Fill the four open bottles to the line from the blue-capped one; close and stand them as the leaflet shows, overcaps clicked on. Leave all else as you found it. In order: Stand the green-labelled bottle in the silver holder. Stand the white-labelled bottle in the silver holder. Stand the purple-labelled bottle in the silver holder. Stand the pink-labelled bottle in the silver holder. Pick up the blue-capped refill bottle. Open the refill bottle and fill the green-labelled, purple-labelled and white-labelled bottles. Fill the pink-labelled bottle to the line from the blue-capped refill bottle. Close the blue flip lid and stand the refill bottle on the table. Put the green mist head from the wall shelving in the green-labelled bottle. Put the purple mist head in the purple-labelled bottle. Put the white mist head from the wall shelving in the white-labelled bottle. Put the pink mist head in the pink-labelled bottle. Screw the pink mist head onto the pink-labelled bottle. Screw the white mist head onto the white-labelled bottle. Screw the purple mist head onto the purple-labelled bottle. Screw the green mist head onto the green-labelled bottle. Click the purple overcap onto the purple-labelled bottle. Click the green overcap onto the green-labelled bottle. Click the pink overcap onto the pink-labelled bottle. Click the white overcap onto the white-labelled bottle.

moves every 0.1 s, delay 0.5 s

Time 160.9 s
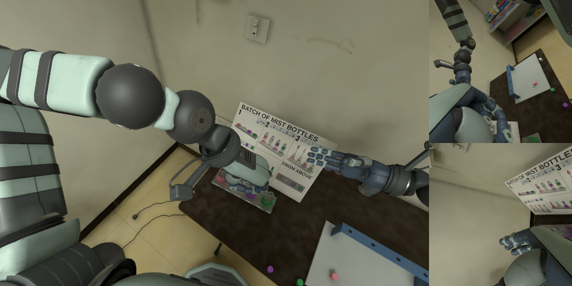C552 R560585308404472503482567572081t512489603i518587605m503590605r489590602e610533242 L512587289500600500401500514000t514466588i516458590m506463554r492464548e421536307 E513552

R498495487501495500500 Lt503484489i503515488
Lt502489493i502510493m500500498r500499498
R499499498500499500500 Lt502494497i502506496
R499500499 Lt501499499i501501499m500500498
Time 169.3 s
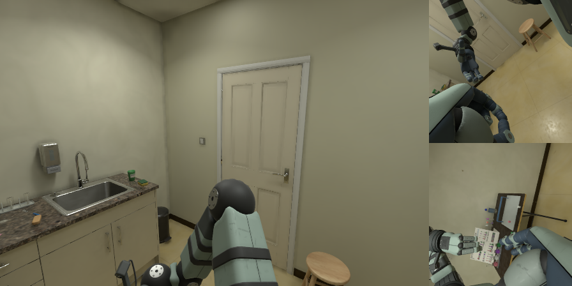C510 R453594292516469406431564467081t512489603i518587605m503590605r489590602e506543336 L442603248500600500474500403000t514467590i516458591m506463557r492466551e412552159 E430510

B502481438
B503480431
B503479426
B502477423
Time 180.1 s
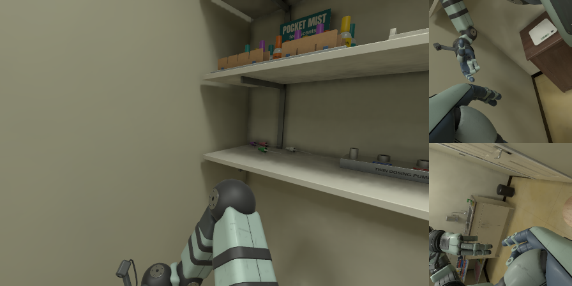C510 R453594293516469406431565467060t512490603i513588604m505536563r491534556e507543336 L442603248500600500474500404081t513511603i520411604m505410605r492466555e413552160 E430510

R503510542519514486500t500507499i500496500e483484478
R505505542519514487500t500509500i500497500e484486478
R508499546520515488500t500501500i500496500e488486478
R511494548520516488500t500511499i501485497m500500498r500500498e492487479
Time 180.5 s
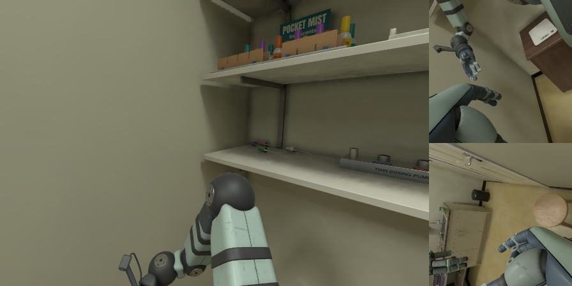C510 R450602303500486401441580489041t513501606i513573605m505536562r491534555e505538332 L442603248500600500474500403081t513511603i520411604m505410605r492466555e413552160 E430510

R513488548520517490500t500501500i500499500m500501500r501500500e488489479
R515483547520516491500t500504500m500500501e487491479
R517476547521517491500r500500501
R519470546521517492500
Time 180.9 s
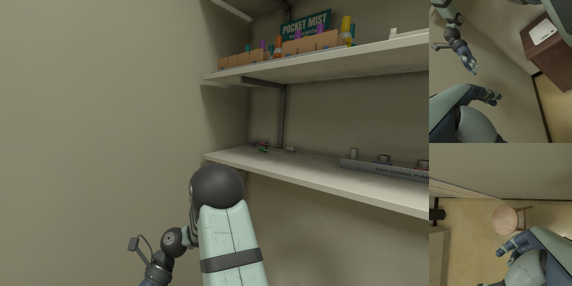C510 R450607322479517404462589524029t513509605i513565606m505536562r491534555e498530322 L442603248500600500474500404081t513511603i520411604m505410605r492466555e413552160 E430510

R521463545521518494500i500501500
R523458541521517495500
R525453536521517496500e490495478
R525449532521517496500e488496479
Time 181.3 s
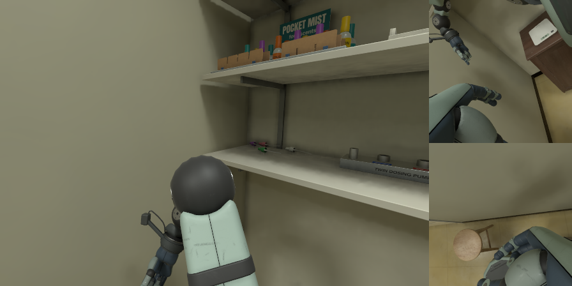C510 R456603347461551424488579560022t513514605i513561605m505537562r492534555e493524310 L442603248500600500474500404081t513511603i520411604m505410605r492466555e413552160 E430510

R524447526520515497500e494495478
R525444521520515499500e499495478
R527442516520515499500
R528439512520515500500
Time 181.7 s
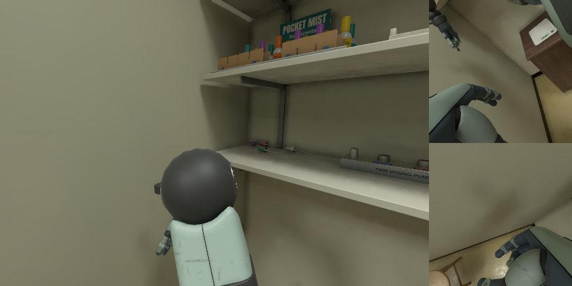C510 R463590366451573451510560579022t513515605i513563606m505536563r492534555e493521302 L442603248500600500474500404081t513511603i520411604m505410605r492466555e413552160 E430510

R527439506519513500500
R525443502518512501500e496499482
R520453499515510501500e492501488
R515465498511507501500e494501492
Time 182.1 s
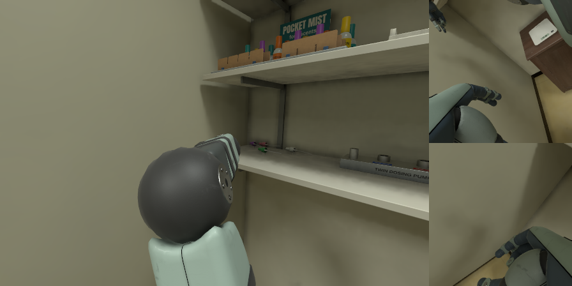C510 R473567379447584488532533589022t513515605i513563606m505536563r492534555e491519293 L442603248500600500474500403081t513511603i520411604m505410605r492466555e413552160 E430510

R508482498505504500500e498500495
R504495499e499500498
R502500499500500500500
R501500499
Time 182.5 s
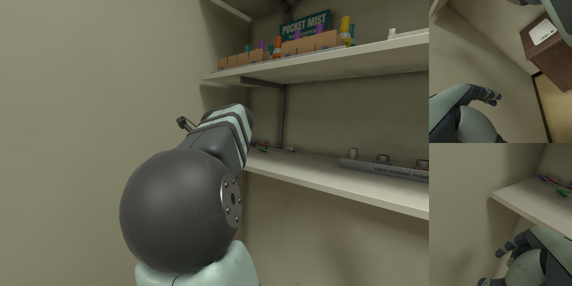C510 R484541385448582523550508586022t513515605i513563606m505536563r492534555e491517284 L442603248500600500474500404081t513511603i520411604m505410605r492466555e413552160 E430510

hold
hold
B501496496
B504486484
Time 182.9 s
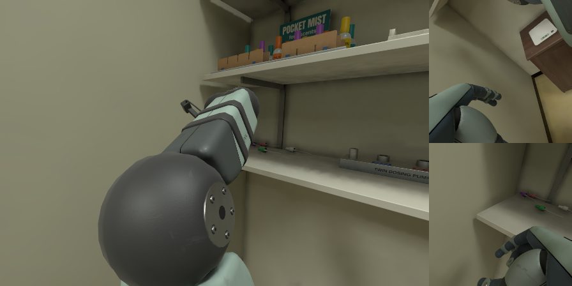C510 R488532384449579534556500583022t513515605i513563606m505536563r492534555e490517281 L442603248500600500474500403081t513511603i520411604m505410605r492466555e413552160 E430510

B508472469
B511460457
B513452450
B513452449
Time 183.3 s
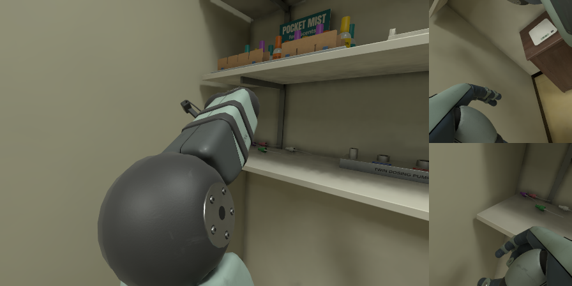C510 R488532384449579534556500583022t513515605i513563606m505536563r492534555e490517281 L442603248500600500474500404081t513511603i520411604m505410605r492466555e413552160 E430510

B511459456
B508470468
B504484483
B505494490
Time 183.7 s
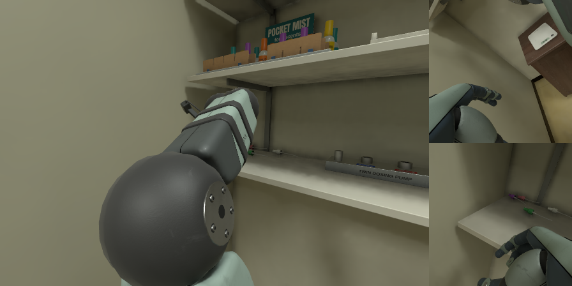C509 R488531385449579535556499583022t513515605i513563606m505536563r492534555e490518286 L442603250500600501474501404081t513511603i520411604m505410605r492466555e413552165 E430510

B515491481
B528481465
B538473453
R495511523 B541470449
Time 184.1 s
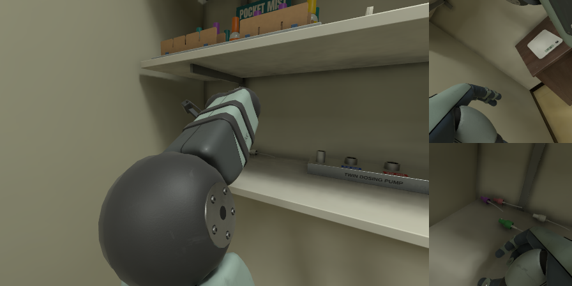C510 R489533383449579533556501583022t513515605i513563606m505536563r492534555e490517277 L443603247500600499474499404081t513511603i520410604m505410605r492466555e413551155 E430510

B539470451
B532476460
B519486476
hold
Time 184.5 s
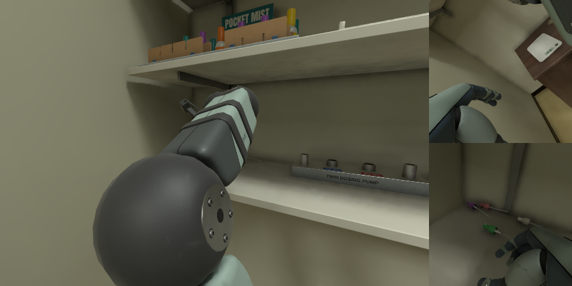C509 R488529385449578536556499583022t513515605i513563606m505536563r492534555e488518287 L441603250500600502474502403081t513511603i520410604m505410605r492466555e411552166 E430510

hold
hold
hold
hold
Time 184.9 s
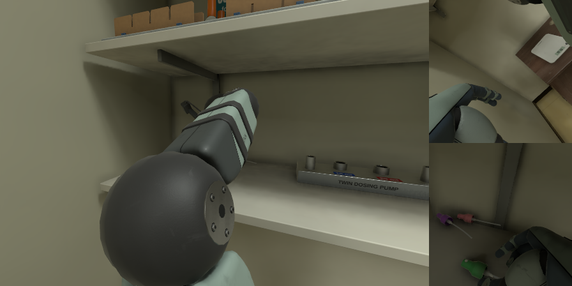C510 R489533384450580533556501583022t513515605i513563606m505536563r492534555e493517277 L443603247501600499474499404081t513511603i520410604m505410605r492466555e415551156 E430510

hold
hold
hold
hold
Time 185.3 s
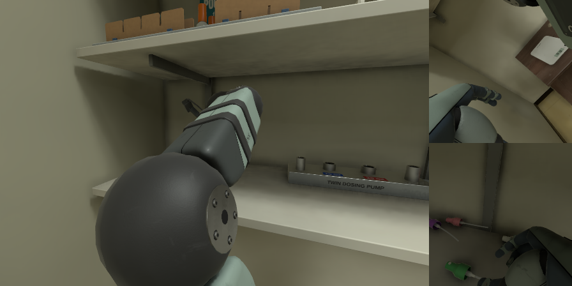C509 R488530384449579535556499583022t513515605i513563606m505536563r492534555e489518284 L442603249500600501474501403081t513511603i520410604m505410605r492466555e412552163 E430510

hold
R490503501500494500500
R480507504500490500500
R483510504500492501500
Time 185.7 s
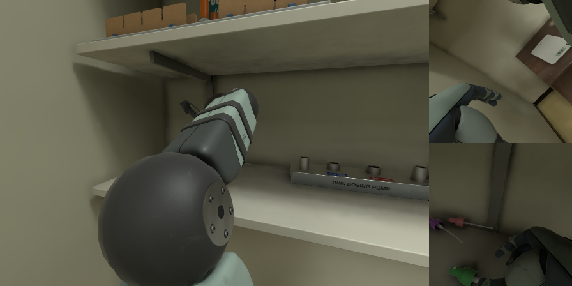C510 R488532384449579534556500583022t513515605i513563606m505536563r492534555e491517280 L442603248500600500474500403081t513511603i520410604m505410605r492466555e413552159 E430510

R491510502
R496510499
R498509498
R499506499
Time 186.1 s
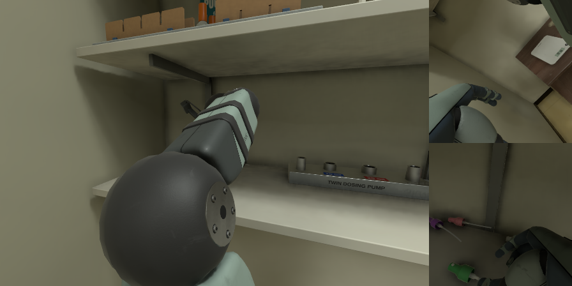C510 R486532385448579532553500585022t513515605i513563606m505536563r492534555e490517283 L442603248500600500474500403081t513511603i520410604m505410605r492466555e412552161 E430510

hold
hold
hold
hold
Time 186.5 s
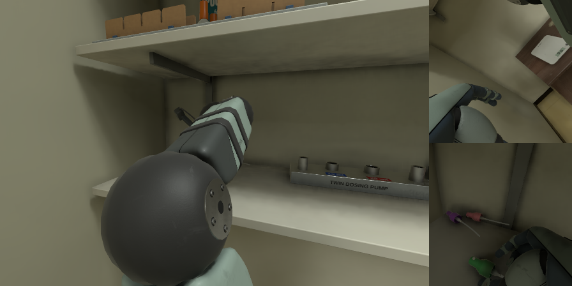C510 R481537385445579528547500588022t513515605i513563606m505536563r492534555e489518282 L442603248500600500474500403081t513511603i520410604m505410605r492466555e413552160 E430510

hold
Rt500504500i500496500
Rt500505500i500495500
R501500499t500505500i500495500
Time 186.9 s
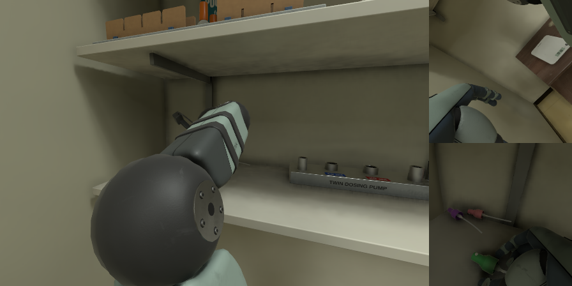C510 R480538386445579529547500588022t513515605i513563606m505536563r492534555e488518282 L442603248500600500474500404081t513511603i520410604m505410605r492466555e413552160 E430510

Rt500505500i500494500
Rt500504500i500494500
Rt500505500i500494500
Rt499505500i500494500
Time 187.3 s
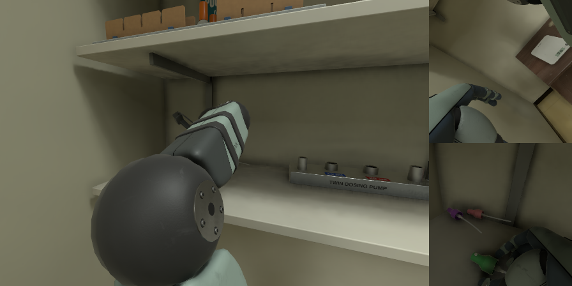C510 R481538386445579529547500588021t513516605i513562606m505536563r492534555e488518282 L442603248500600500474500404081t513511603i520410604m505410605r492466555e413552160 E430510

Rt500503499i501495499
Rt500509497i501489496m500500498r500500498
Rt501514495i502484494m500500497
Rt501516495i502485494r500500497
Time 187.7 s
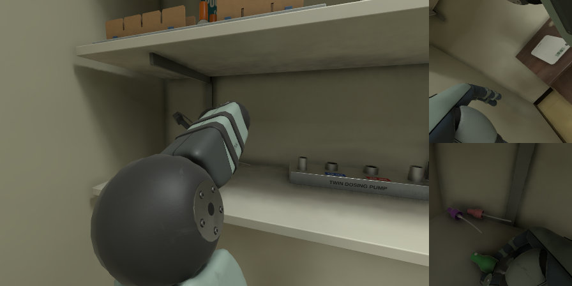C510 R481539386445579529547500588011t513522605i513555606m505536563r492534555e488518282 L442603248500600500474500403081t513511603i520410604m505410605r492466555e413552160 E430510

Rt502517495i503485495m500500497
Rr500500498
R501498499m500500497r500500498
R503492498i502484494r500500498
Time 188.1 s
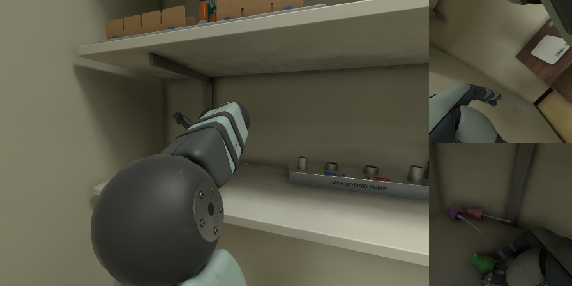C510 R481539386445579529547500588009t513523605i513553606m505536562r492534555e488518282 L442603248500600500474500404081t513511603i520410604m505410605r492466555e413552160 E430510

R506482496
R511475491m500500497r500500498e510497500
R518474485e508498500
R517480486e506498500
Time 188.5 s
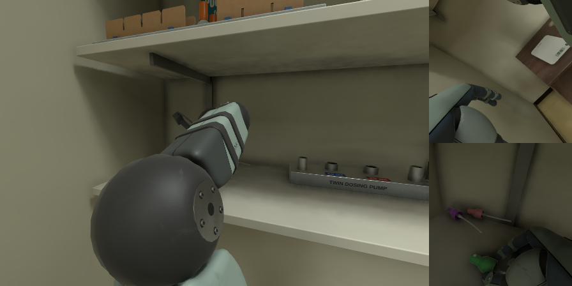C510 R480539386445579529547500588008t513524604i514552606m505537559r492534552e488518282 L442603248500600500474500403081t513511603i520410604m505410605r492466555e413552160 E430510

R509490492m500501498r500501498
hold
hold
hold
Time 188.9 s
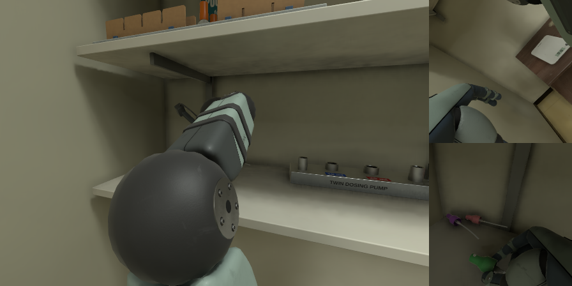C510 R483532384445579529547500588008t513524604i514552606m505537556r492534550e491517282 L442603248500600500474500404081t513511603i520410604m505410605r492466555e413552160 E430510

Rr500501500
hold
R503498499
hold
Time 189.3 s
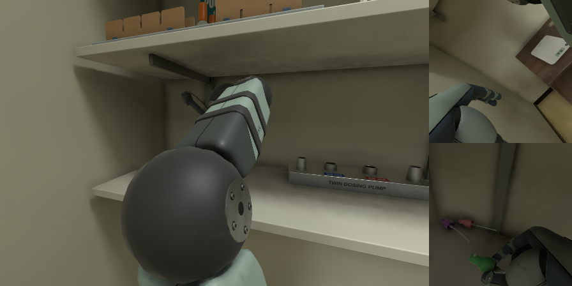C510 R487527381445579529547500588008t513524604i514552606m505538553r492535548e493517283 L442603248500600500474500404081t513511603i520410604m505410605r492466555e412552160 E430510

hold
hold
B497502504
B487509516
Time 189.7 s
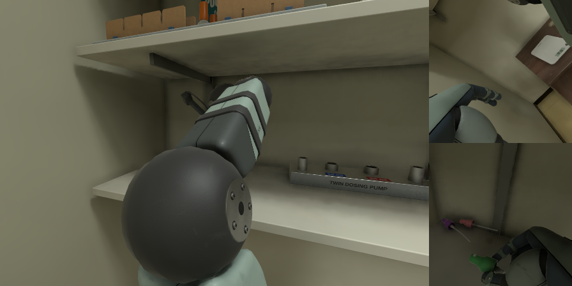C510 R487527381445579529547500588008t513524604i514552606m505538553r492535547e493517282 L442603248500600500474500403081t513511603i520410604m505410605r492466555e413552160 E430510

Rt503516495 B474518532
B463525545
B458529551
B459528550
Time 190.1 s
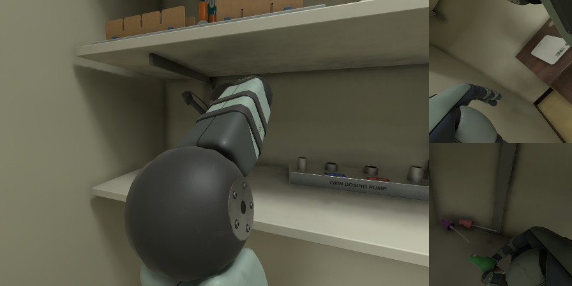C510 R487527381445579529547500588008t513524604i514552606m505538553r492536547e493516283 L442603248500600500474500404081t513511603i520410604m505410605r492466555e413552160 E430510

B467523541
B479515527
B492507512
B497509514
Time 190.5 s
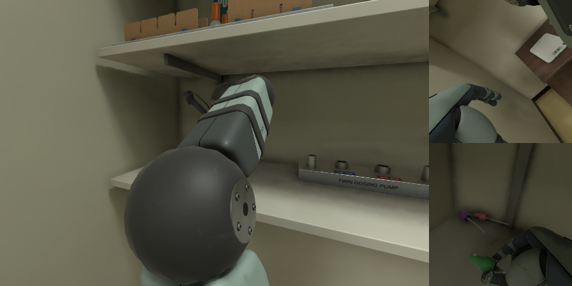C510 R488527380445579528547501588008t514524604i514552606m505538553r492536547e495516276 L443603247500600500474500404081t513511603i520410604m505410605r492466555e417552152 E430510

B494522530
B489535547
B487542556
B486542556
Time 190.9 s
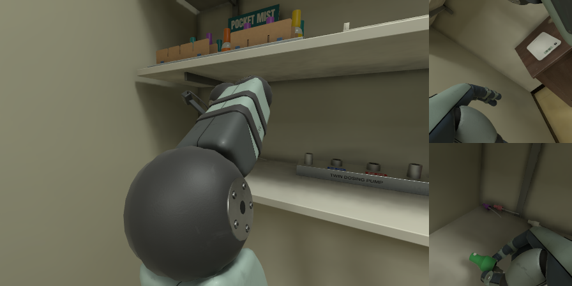C509 R487526382445578529547500588008t514524604i514552606m505538553r492536547e492517287 L442603250500600501474501403081t513511603i520410604m505410605r492466555e411552165 E430510

B488536547
B492523531
B497509513
hold
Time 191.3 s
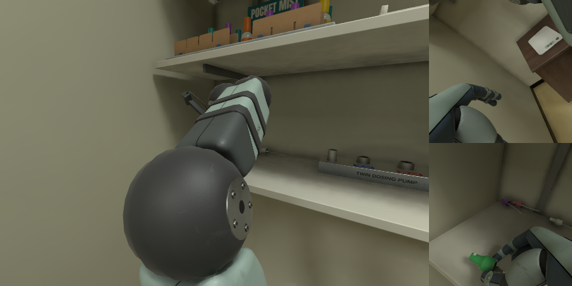C511 R486529380445579527547502588008t514524604i514552606m505538553r492536547e493516276 L442603246500600498474498404081t513511603i520410604m505410605r492466555e413552153 E430510

hold
hold
hold
hold
